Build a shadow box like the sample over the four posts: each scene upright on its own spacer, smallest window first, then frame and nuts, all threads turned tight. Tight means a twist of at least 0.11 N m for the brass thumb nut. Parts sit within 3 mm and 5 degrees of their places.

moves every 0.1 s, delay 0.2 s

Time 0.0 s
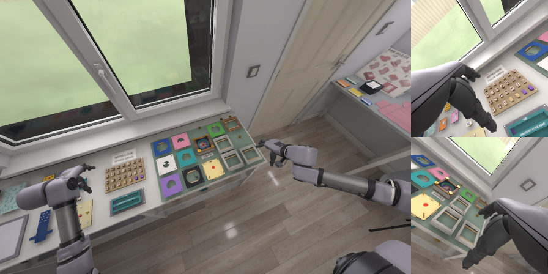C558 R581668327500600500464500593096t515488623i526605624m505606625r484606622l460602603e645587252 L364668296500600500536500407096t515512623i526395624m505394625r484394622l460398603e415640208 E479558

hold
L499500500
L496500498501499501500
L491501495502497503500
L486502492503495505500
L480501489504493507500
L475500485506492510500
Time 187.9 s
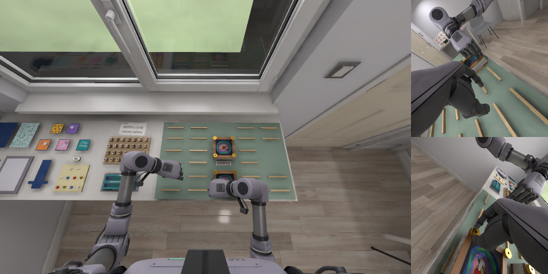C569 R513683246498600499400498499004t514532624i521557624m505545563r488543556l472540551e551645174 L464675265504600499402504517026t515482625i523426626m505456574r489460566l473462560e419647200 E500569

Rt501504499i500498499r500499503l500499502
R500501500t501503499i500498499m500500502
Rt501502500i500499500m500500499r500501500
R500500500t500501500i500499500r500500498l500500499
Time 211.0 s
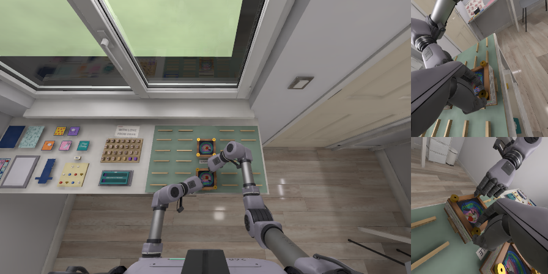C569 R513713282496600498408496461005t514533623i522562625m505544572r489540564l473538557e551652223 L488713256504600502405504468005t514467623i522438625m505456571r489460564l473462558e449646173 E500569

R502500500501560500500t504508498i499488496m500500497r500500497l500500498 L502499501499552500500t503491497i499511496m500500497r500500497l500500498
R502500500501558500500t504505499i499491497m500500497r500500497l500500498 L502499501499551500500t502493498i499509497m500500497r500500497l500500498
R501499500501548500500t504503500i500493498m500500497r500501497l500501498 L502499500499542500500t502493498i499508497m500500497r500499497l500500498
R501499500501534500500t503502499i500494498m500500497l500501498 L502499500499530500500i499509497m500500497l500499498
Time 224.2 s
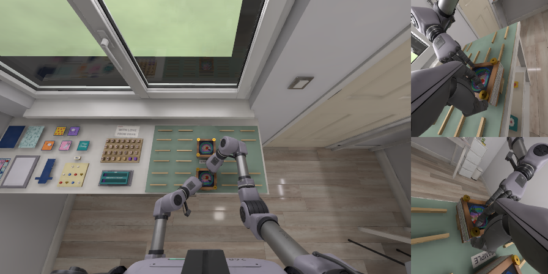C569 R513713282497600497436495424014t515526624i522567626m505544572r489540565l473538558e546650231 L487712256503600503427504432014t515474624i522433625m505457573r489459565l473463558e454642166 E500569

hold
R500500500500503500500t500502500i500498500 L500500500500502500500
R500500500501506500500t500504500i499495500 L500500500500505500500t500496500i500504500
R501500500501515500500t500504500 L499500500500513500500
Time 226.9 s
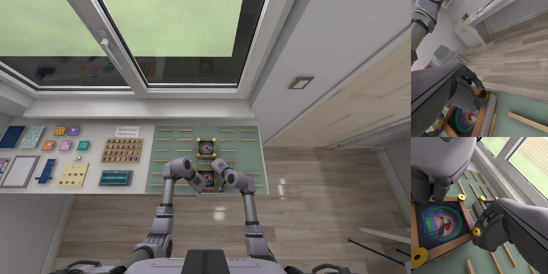C569 R514713282497600503436496577007t514531624i522561625m505545562r488542556l472540551e548651187 L489712256503600497429504571007t516469624i522438626m505456566r488458558l473461553e456652202 E500569

R500499500500491500500t500499500i500501500 L500500500500491500500l500500501
R500500500500481500500t500499500 L499500501500483500500t500501500i500499500
R500500500500467500500t500499500i500501500 L498501501500472500500t500501500i500499500
R500500501500453500500t500498500i500501500 L498501501500459500500i500499500
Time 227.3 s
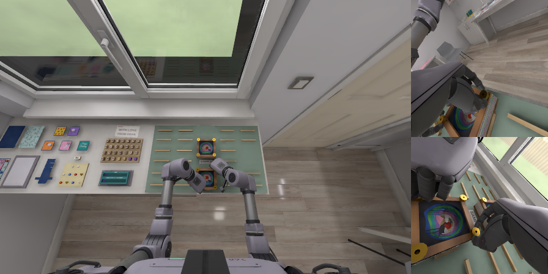C569 R514712282497600503429495570009t514529624i522563625m505545562r488542556l472540551e549651188 L489712256503600497423504564009t515470624i522437626m505456566r488458559l472461553e455652201 E500569

R500500502500444500500i500502500 L497500500500451500500t500504500i500496500
R499500502499442500500 L498500499501449500500i500496499
R499500501499441500500 L499500498501448500500m500500502r500500502l500500501
R498500500499441500500t500499500m500499503r500499502l500499502 L499500498501448500500i500499500m500501505r500501504l500501503
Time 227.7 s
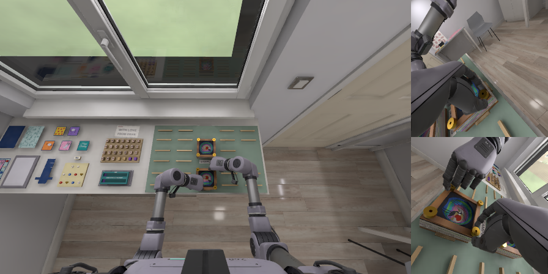C569 R514713282496600501400496508012t514528624i522565625m505545562r488543557l472540551e554653203 L488713256504600499400504509013t515473624i522434626m505456566r488458559l473461553e449651189 E500569

R497499500499447500500i500501500m500499506r500498504l500499504 L499499499501453500500m500500505r500501505l500501504
R497499499499459500500i500501500r500499504l500499504 L500499500501464500500i500501500m500500505r500501504l500501504
R499499499499473499500t500499500m500500505r500499504l500499504 L501500500501477500500r500501503
R499500499499488499500i500501500m500500505r500499504l500499504 L500500500501490500500m500500502
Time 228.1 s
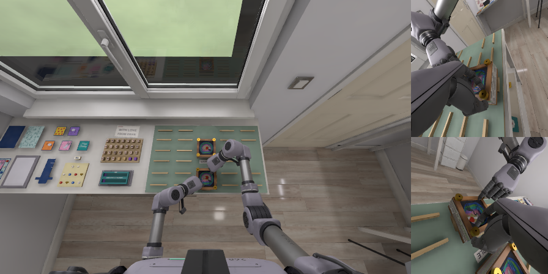C569 R513713282496600498424496435013t514527624i522566625m505544567r488541559l472540554e549651226 L487712256503600502418504443016t515474624i522432626m505456571r489459563l473462557e450645170 E500569

R499500500i500501500r500499504l500499503 Lm500500501l500500501
Rm500500503r500500503l500499502
Rm500500502l500499502
Rr500500501 Lm500500501
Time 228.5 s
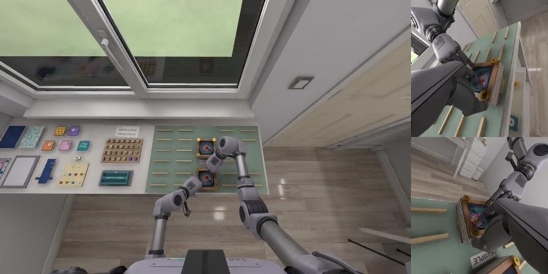C569 R512712282497600497436496423014t514526624i522567625m505543573r489540565l473538558e546650231 L487712256503600503427504432015t515474624i522433625m505456574r489460565l473462559e454642165 E500569

Rt501500501m500500501 Lt500498500i500501500
R501500500500502500500t501503500i500496500 L500500499500502500500t500495500i500504500
R501500500500506500500t501504500 L500500499500505500500
R501500500500515500500t500504500i500496500 L500500500500513500500t500496500i500504500
R502500501500525500500t500504499i500497499 L500500500500523500500t500491498i499509498m500500499
R502500501500540500500t502516495i499484494m500500498r500500498l500500498 L500500501500535500500t502480493i499519492m500500497r500500497l500500497
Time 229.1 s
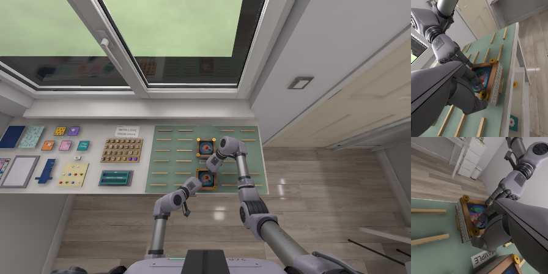C569 R513712282497600497433496426010t515528624i522564625m505543574r489540566l473537560e547650230 L487712256503600503424504435010t515471624i522436625m505456574r489460565l473462559e453642166 E500569

R503501500501552500500t503528489i498473488m500500497r500500497 L501501501500545500500t503475490i498524489
R503500500501557500500t504531487i497468484m500500497l500500497 L501500501500550500500t503480492i498521491m500500497r500500497
R502500499501558500500t505530487m500500497r500500497 L501500501499551500500t504481493i498519492m500500497r500500497l500500498
R501500499501559500500t507528488i497471486m500500497r500500497l500500498 L502500501499552500500t505482494i498519493m500500497l500500498
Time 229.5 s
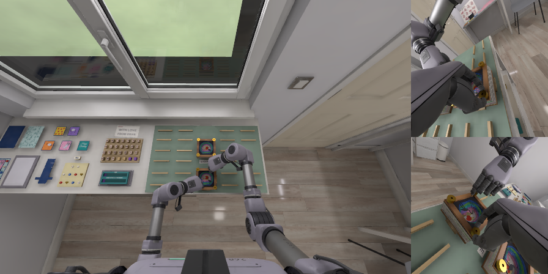C569 R513713282496600498404496472005t514533623i522562625m505543572r489540564l473537558e553653217 L488713256504600502403504477005t514467624i522439625m505456572r489460563l473462557e448648177 E500569

R501499499501557500500t508524490i498475488m500500497l500500498 L502499501499550500500t505483494i498517493m500500497r500500497l500500498
R501499500501546500500t508520493i498479491m500500497r500500497l500500498 L502499500499540500500t505484495i499516494m500500497r500499497l500499498
R500499501501534500500t508515495i499483493m500500497l500500498 L503499500499531501500t505486496i499514495m500500497l500499498
R500500501501519500500t507512497i499487496m500500497r500501497l500501498 L502499500499517501500t504488497i499512496m500500497r500499498l500499498
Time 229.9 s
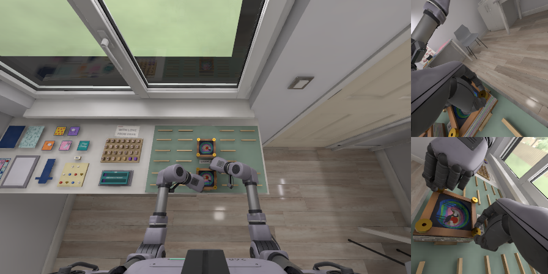C569 R514713282497600501415497552003t511534623i522561625m505544569r489540561l473537556e553652194 L488713256504600499412504548005t513467623i522439625m505456568r489460560l473462555e452652196 E500569

Rt505505499i499494498m500500497l500501498 Lt503488497i499511497m500500497r500499498l500499498
Rt503502499i500498499m500501498r500501499 Lt501489497i499509497
Rt502502499m500501500r500501501l500501500 L501500500500500500500t501491497i499508497m500499498r500499499l500499499
Rt501504499i499496499m500500502r500501502 Lt501493498i499506498r500499499
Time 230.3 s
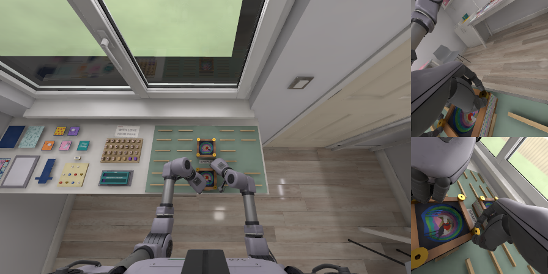C569 R514712282497600503436496577006t515531624i522562625m505544565r488541557l473538553e548650186 L489712256503600497429504571006t515468624i522439625m505456565r488459557l472461552e456652202 E500569

Rt501508498i499492498 Lt501495499i499504499m500499500r500499500
Ri499493498m500500501r500501500 Lt501495499m500500501
R500500500500498500500t501502499i500498499m500500499r500500499 L500500500500498500500t500498500i500502500r500500501
R500500500500495500500t500499500i500501500 L500500500500495500500t500500499i500500499m500501500r500501500
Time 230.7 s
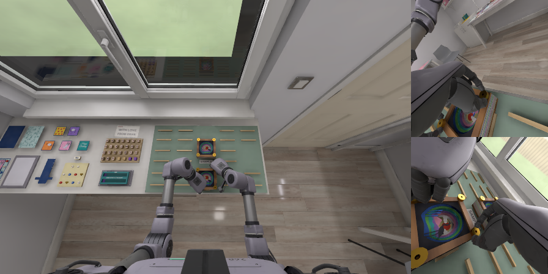C569 R514713282497600503436496577007t515531624i522562625m505544566r488542559l473539553e548650187 L489713256503600497429504571008t515469624i522438625m505455563r488457556l472460551e456652202 E500569

R500500500500485500500i500501500m500500499 L499500500500487500500t500500499m500500499
R500500500500474500500t500499500i500502500 L498501500500477500500t500501500i500499500
R500500500499460500500t500498500 L498501500500464500500i500499500
R500500501499449500500i500502500 L498500500500455500500t500503500i500497500
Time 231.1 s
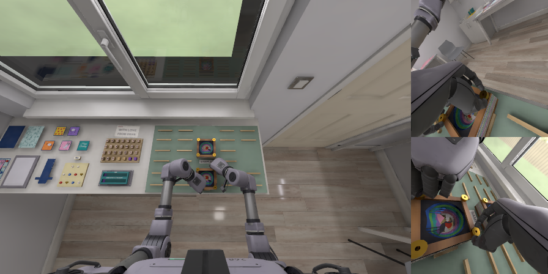C569 R514712282497600503425496566009t515530624i522563625m505544565r488542558l473539553e550651189 L489713256503600497421504561009t515470624i522437625m505455563r488458556l472460551e455652201 E500569

R500500502500442500500 L498500500501450500500i500496500
R499500502500440500500t501499500 L498500500501448500500
R498500501499442500500t500499500m500500501r500499501l500499501 L499500499501449500500t500502500i500499500m500501504r500501503l500501502
R497499501498442500500t500498500i500501500m500499505r500498504l500499503 L499500498501449500500m500502507r500501505l500501504
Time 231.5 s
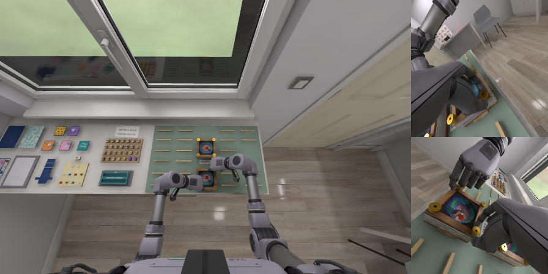C569 R514713282496600501400496498012t515528624i522566625m505544565r488542558l473539553e554653207 L488713256504600500400504500014t515473624i522433625m505455563r488458556l472460551e448651186 E500569

R497499499498453500500r500499505l500499504 L499499499501458500500m500502507r500501507l500501504
R498499498499466500500m500500504 L500500499501470500500m500500506r500501506l500501505
R499500499499481499500m500500504r500500503l500500502 L500500500501484500500m500499505r500501504l500501504
Rt500499501m500500504r500500503l500500502 L501500500501494500500i500499500r500500503l500501503
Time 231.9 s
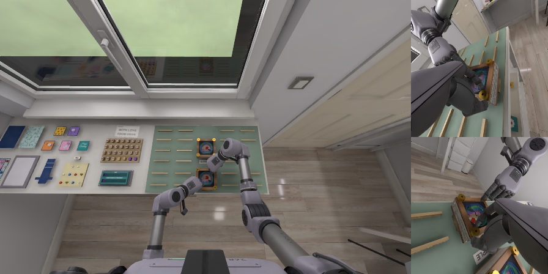C569 R513713282496600497428496431013t515526624i522566625m505543569r489540562l473538556e549651227 L487712256503600502421504439014t515474624i522433625m505457570r489460562l473461555e451644169 E500569

Ri500501501 Ll500501502
Rr500500502l500500502
Ri500501500m500500501
hold
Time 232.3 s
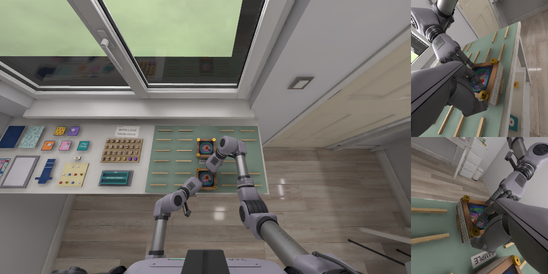C569 R513713282498600496436496423015t515525625i522567626m505543573r489540565l473538559e546649231 L488713256503600503427504432015t515474624i522432625m505456574r489460566l473462559e454642165 E500569

Rt500504500i500495500 Lt500498500i500502500
R500500500500501500500t500506499i499495499 L500500500500501500500t500496500i500503500
R500500500500502500500t501519495i498483495m500500498r500500498l500500498 L500500500500502500500
Rt500502500i500498500m500501500r500499500l500499500 Lt500497500i500503500
R500500500501501500500t501507498i499492498m500500499r500500499l500500499 L500500500500501500500t500498500i500503500
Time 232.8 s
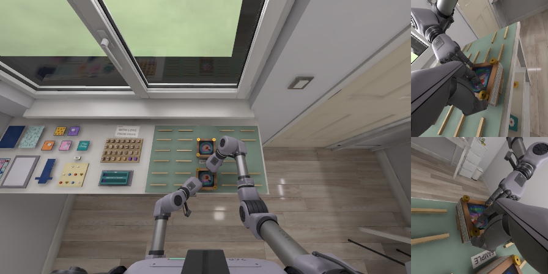C569 R513713282498600496435496424008t515530624i522563625m505543574r489540566l473538560e546649231 L488713256503600503426504433012t515472624i522434625m505456574r489460566l473463559e454642165 E500569

R500500500501502501500t503518494i499482493m500500497r500500497l500500498 L500500500500502500500t500501500i500499500
R501500500500508501500t503523491i498478490 L500500500500507500500t501491497i499508497m500500499r500500499l500500499
R502500501500518500500t503518494i499483493m500500497r500500497l500500498 L500500500500516500500t502477492i498521492m500500497r500500497l500500498
R502500501500532500500t503516495i499484494m500500497r500500497l500500498 L500500500500529500500t504464484i497533483l500500497
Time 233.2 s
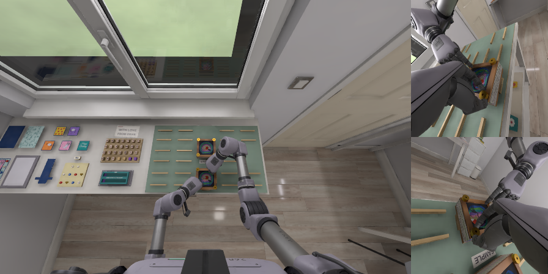C569 R513713282497600497432496426005t514532624i522561625m505543571r489540563l473538557e546650230 L488713256503600503424504435010t515471624i522436625m505456574r489460566l473463559e453642166 E500569

R503500501500547500500t504513496i499486495m500500497l500500498 L500500501499541500500t505463482i497535480m500500497r500500497
R503500500500556500500t504511497i499488496m500500497r500501497l500500498 L500500502499549500500t507465483i497534481m500500497r500500497l500500498
R503500500501559500500t504508498i499491497m500500497r500501497l500501498 L501499502500552500500t510469485i498530484m500500497l500500498
R503500499501560500500t504506499i499493498m500500497l500501498 L501499503500552500500t510474489i498525488m500500497r500500497l500500498
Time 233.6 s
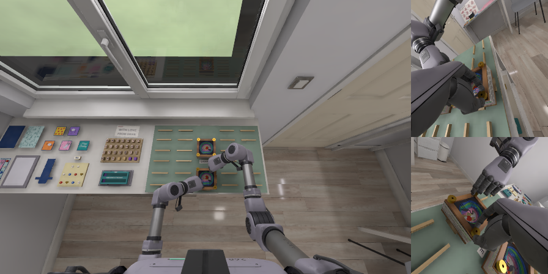C569 R513713282496600498404496471005t513533623i522561625m505543568r489540560l473538555e552652221 L488713256504600501403504476003t510466623i522440624m505456570r489460562l473463557e449647175 E500569

R502500499501559500500t504504499i500494498r500501498l500501498 L502499502499552500500t510479492i499520491m500500497l500500498
R501500499501552500500t503503500i500495499m500501499r500501499 L503499501499546500500t508484495i499516494m500500497r500499497l500499498
R500500499501540500500t502502500i499496499m500501501r500501501 L503500500499536500500t506487496i499512496m500500497r500499497l500499498
R500500499501527500500m500500502r500500502l500500501 L503500499499524500500t503489497i499510497m500500497l500499498
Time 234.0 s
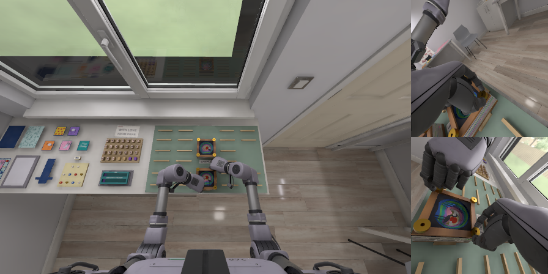C569 R514713282496600502415496552006t515531624i522562625m505544564r488542557l473539552e553653197 L488713256504600499412504548005t514467623i522439624m505456566r489460559l473463554e451652194 E500569

Ri499497499m500500503r500499503l500500502 L502500499499510500500t501490497i499508497m500499498r500499498
R500500500500503499500t501502499i500498499m500500503r500499503l500500503 L501500499t500490497l500499499
R500500500i500499499m500500503r500499503l500499502 Lt500487496i499511496r500498499
Rt501501500i500499500m500500503l500499502 Lt500482494i499515494r500499500l500499499
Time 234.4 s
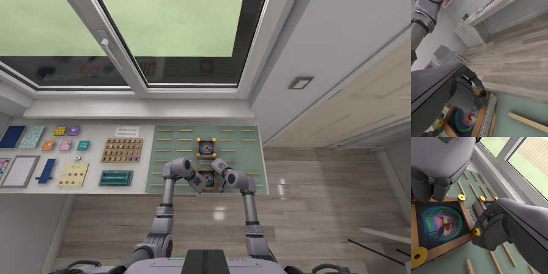C569 R514712282497600503436495577008t515530624i522562625m505544567r488541559l473539554e549651187 L489713256503600497430504571007t517469624i522438625m505455563r488458556l473461552e456652202 E500569

Rt501505499i499496499 Lt501477492i498520492
Rt501503500i500498500m500499500 Lt501488497i499510497
R500500500500499500500t500500499i500500499m500500498r500500499l500501499 L501500500500499500500t501500500i500499500l500500501
R500500500500498500500t500499500i500501500 L500500500500498500500t501501500
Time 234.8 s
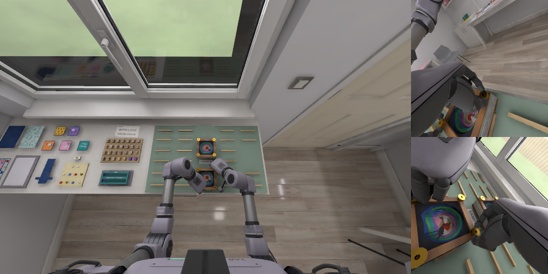C569 R514712282498600503436496577008t515530624i522562625m505544570r489541562l473538556e548650186 L489713256503600497429505571007t516469624i522439624m505455563r488457556l472460551e456652202 E500569

R500500500500497500500t500499500i500501500 L500500500500497500500t501501500i500498500
R501500500500491500500t500499500i500501500 L499500500500492500500
R501500500500481500500t500498500i500502500 L499500501500484500500t500501500i500498500
R501500500500468500500t500497500i500502500 L498501501500472500500t500502500
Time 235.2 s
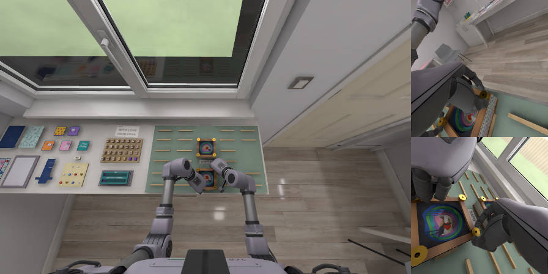C569 R514712282497600503433496574010t515529624i522563625m505544568r489541561l473539555e549651187 L489712256503600497427505568010t517471624i522437625m505455563r488457556l472460552e456652202 E500569

R500501501500454500500i500502500 L498501501501459500500
R499500502499444500500 L497500499501451500500t499502500i500498500m500501505r500502504l500501503
R499500502499440500500 L498500499501448500500t499502500r500502505l500501504
R499499501499441500500m500500502r500500501l500499501 L499500500500448500500m500501505l500501503
